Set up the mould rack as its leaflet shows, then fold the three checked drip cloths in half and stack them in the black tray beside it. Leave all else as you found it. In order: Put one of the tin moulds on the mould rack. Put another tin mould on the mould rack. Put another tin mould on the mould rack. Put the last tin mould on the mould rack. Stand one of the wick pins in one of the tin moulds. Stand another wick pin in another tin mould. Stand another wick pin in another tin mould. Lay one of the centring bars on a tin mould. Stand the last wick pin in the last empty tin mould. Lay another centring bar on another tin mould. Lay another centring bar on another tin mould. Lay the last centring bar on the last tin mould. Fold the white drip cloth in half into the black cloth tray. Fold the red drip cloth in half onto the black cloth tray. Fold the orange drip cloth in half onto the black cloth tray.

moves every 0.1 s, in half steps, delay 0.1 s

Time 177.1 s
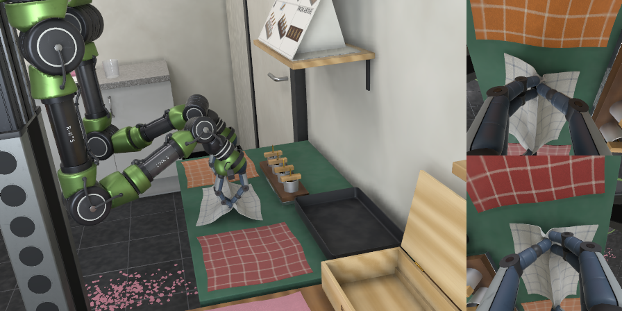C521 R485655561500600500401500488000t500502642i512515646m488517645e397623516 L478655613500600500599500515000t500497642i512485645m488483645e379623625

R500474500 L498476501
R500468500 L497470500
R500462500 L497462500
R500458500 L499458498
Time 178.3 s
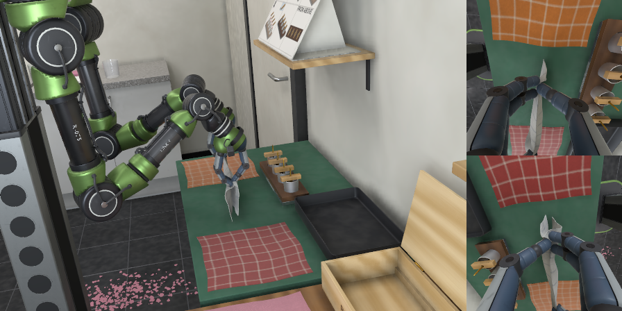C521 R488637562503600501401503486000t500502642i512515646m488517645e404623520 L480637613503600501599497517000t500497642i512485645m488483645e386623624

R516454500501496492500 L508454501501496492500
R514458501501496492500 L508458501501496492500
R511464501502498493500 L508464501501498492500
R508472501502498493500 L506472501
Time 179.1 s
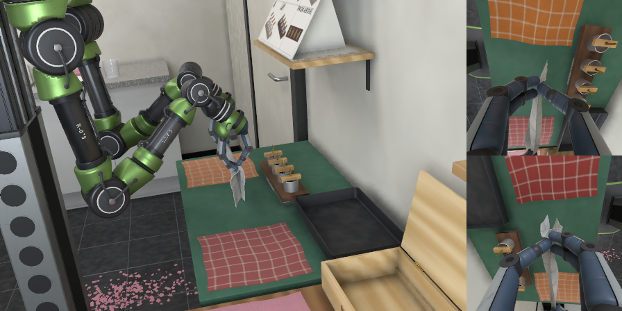C521 R492627562510599502402511484000t500502642i512515646m488517645e408622522 L482627614510599501598490519000t500497642i512485645m488483645e390622623

hold
hold
L497498500
hold
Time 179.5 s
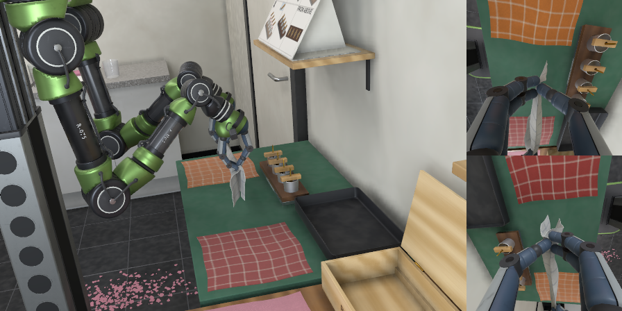C521 R492627562510599502402511484000t500502642i512515646m488517645e408622522 L482627614510599501598490519000t500497642i512485645m488483645e390622623

hold
hold
hold
hold
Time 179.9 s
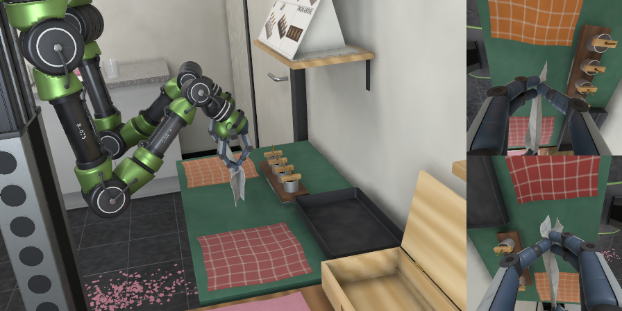C521 R492627562510599502402511484000t500502642i512515646m488517645e408622522 L482627614510599501598490519000t500497642i512485645m488483645e390622623

hold
hold
hold
hold
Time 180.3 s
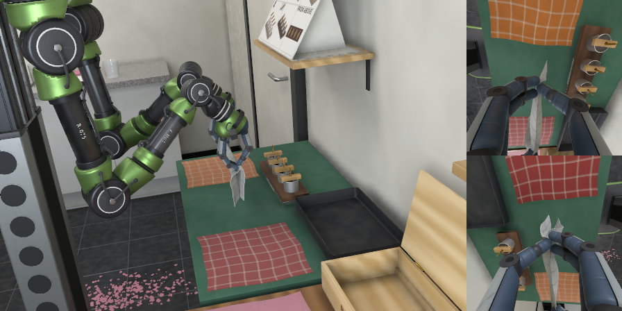C521 R492627562510599502402511484000t500502642i512515646m488517645e408622522 L482627614510599501598490519000t500497642i512485645m488483645e390622623

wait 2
B500498500
B500490500
B500478500
L501498494502500499500 B500465500
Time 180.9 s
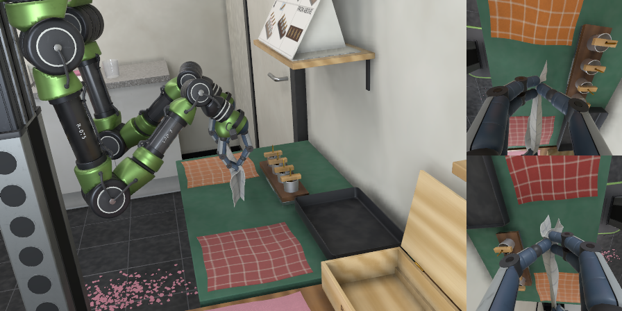C521 R492627561510599502402511484000t500502642i512515646m488517645e408622518 L482627612510599501598490519000t500497642i512485645m488483645e391622619

B500453500
B500443501
L498498494 B500437501
B500435500
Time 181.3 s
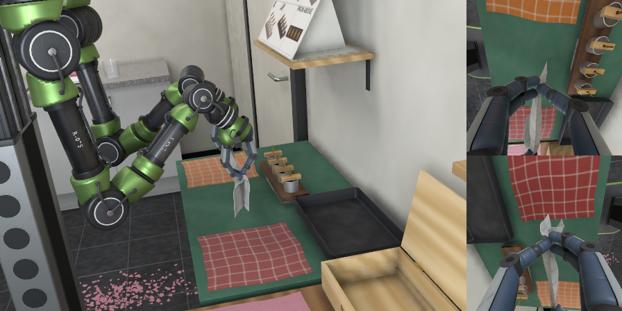C521 R496627540510599502402511483000t500502642i512515646m488517645e412622496 L486627591510599502598489519000t500497642i512485645m488483645e394622597

B500436500
R497498503 B500439501
B500445501
B500453500
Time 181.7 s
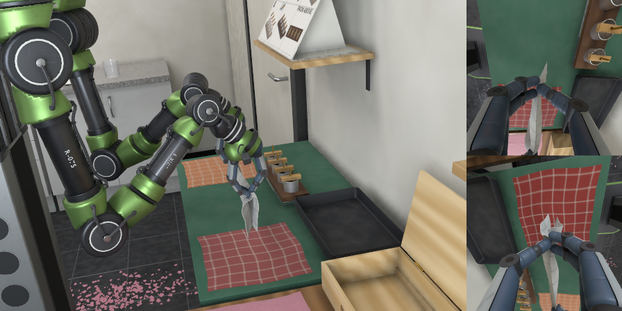C521 R500627514510599503402511483000t500502642i512515646m488517645e417622471 L491627565510599502598489519000t500497642i512485645m488483645e398622572

B500463500
B500476500
B500489500
hold
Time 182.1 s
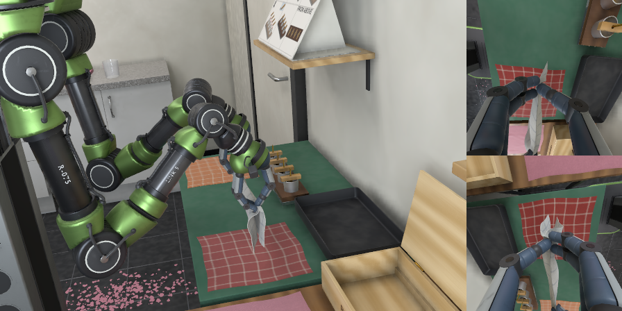C521 R503627499510599503402511483000t500502642i512515646m488517645e419622460 L493627551510599502598489519000t500497642i512485645m488483645e400622560

hold
hold
hold
hold
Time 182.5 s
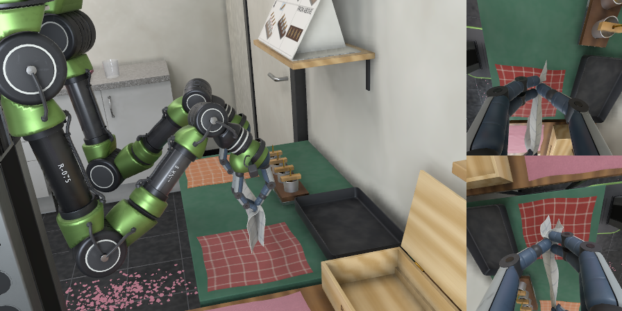C521 R502627501510599502402511483000t500502642i512515646m488517645e419622460 L493627553511599501598489519000t500497642i512485645m488483645e400622561

hold
hold
hold
hold
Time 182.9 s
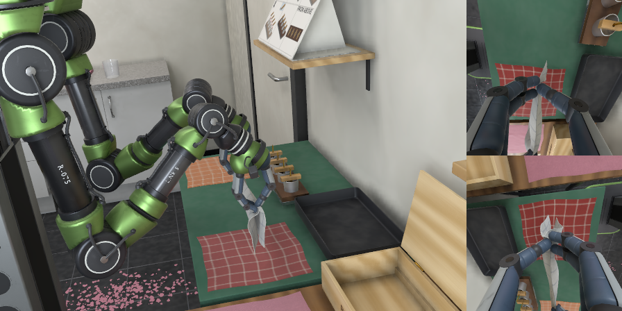C521 R503627500510599503402511483000t500502642i512515646m488517645e419622460 L493627552510599502598489519000t500497642i512485645m488483645e400622561

hold
hold
hold
hold
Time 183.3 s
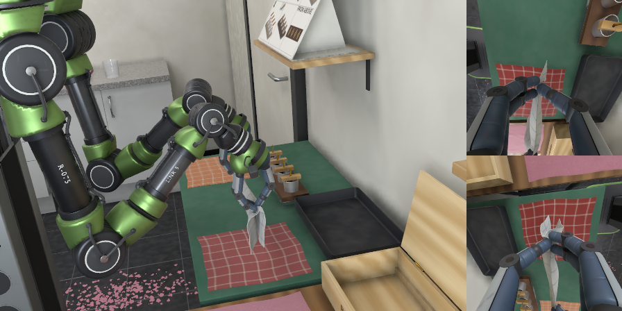C521 R503627500510599502402511483000t500502642i512515646m488517645e419622460 L493627552510599502598489519000t500497642i512485645m488483645e400622561

hold
hold
hold
hold
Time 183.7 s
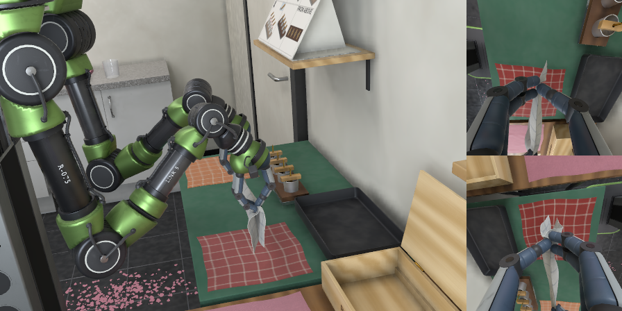C521 R503627500510599502402511483000t500502642i512515646m488517645e419622460 L493627552510599502598489519000t500497642i512485645m488483645e400622561

hold
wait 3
R508498501500500497500 L508498501500500497500
R520498502 L520498502502500496500
R535496505501500492500 L535496505502500493500
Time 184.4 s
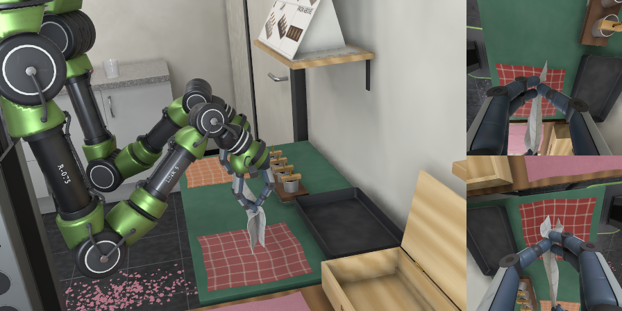C521 R503627501511599503402511483000t500502642i512515646m488517645e419622460 L494627552511599502598489519000t500497642i512485645m488483645e401622560

R546496506502500490500 L548494508502500490500
R558496507503500487500 L559494509501500489500
R567494510501500486500 L567494510501500486500
R573494510500500484500 L573494510503500485500
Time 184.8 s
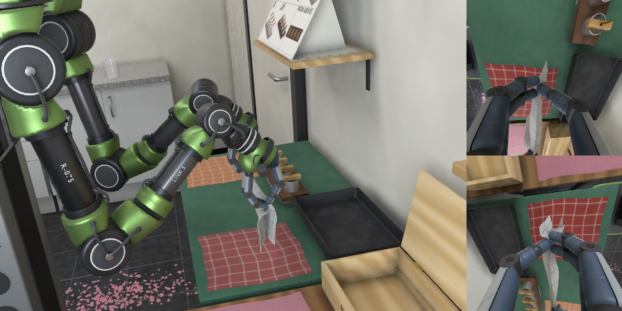C521 R511626502516599503403516483000t500502642i512515646m488517645e423622462 L502626553516599503597484519000t500497642i512485645m488483645e406622560

R576492510502500483500 L576494510502500483500
R577492512502500483500 L577494512503500482500
R579494511502500483500 L577494512503500482500
R577496512502500483500 L577494512503500482500
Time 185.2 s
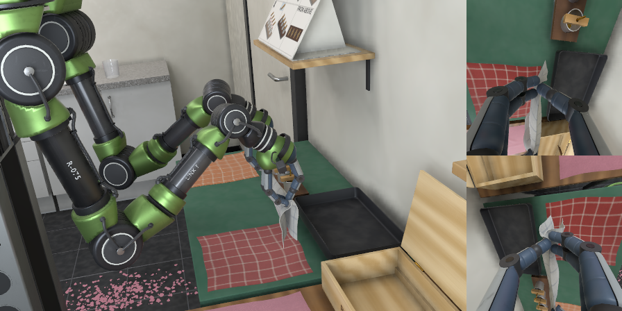C521 R524625504524597504404524484000t500502642i512515646m488517645e429620464 L514625555524597504595476519000t500497642i512485645m488483645e412620560

R577496512503500482500 L577496512502500483500
R578498514503500482500 L578496514502500483500
R578496514503500482500 L578498514503500482500
R578498514503500482500 L578498514503500482500
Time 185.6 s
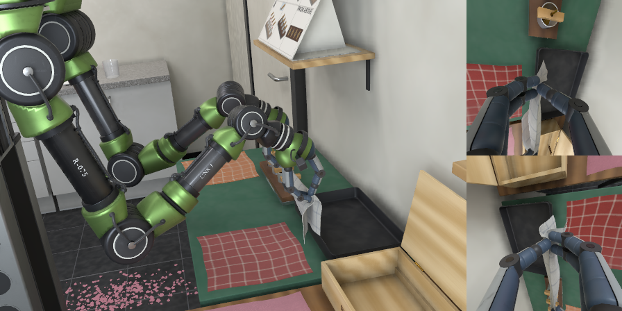C521 R537625506533594505407533484000t500502642i512515646m488517645e435619467 L528625557533594505593467518000t500497642i512485645m488483645e418619559

R578500514505500483500 L578500514505500483500
R578502514503500485500 L578502514503500485500
R578504514503500485500 L578504514503500485500
R577508512503500487500 L578508514503500487500
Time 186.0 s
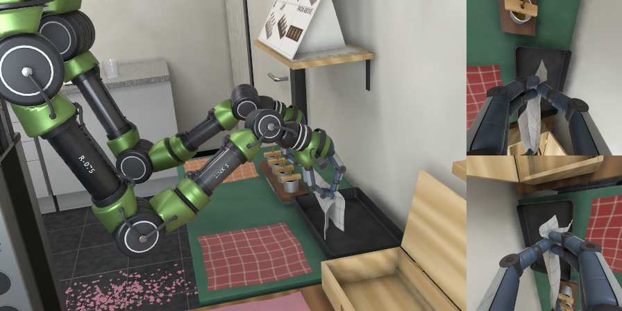C521 R550625508541591507410541485000t500502642i512515646m488517645e441616469 L541625559541591507589459518000t500497642i512485645m488483645e424616559

R577510512501500489500 L577510515501500489500
R575514513502500490500 L575514513502500490500
R575516513501500492500 L575516513501500492500
R573520513501500492500 L574518512501500492500
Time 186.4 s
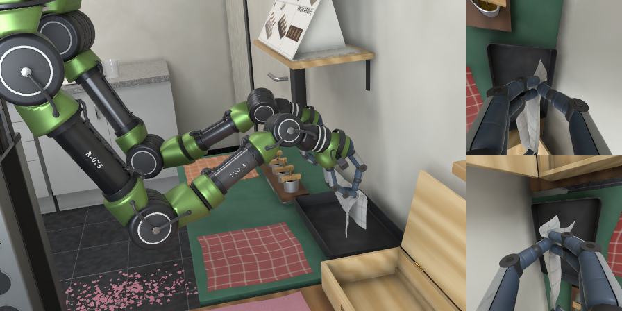C521 R563627510546588508413547485000t500502642i512515646m488517645e448613471 L554627562546588508587453517000t500497642i512485645m488483645e432613560

R570522510 L570522513
R563526511502500496500 L563524511501500494500
R554524510 L554524510
R543522509 L543522509
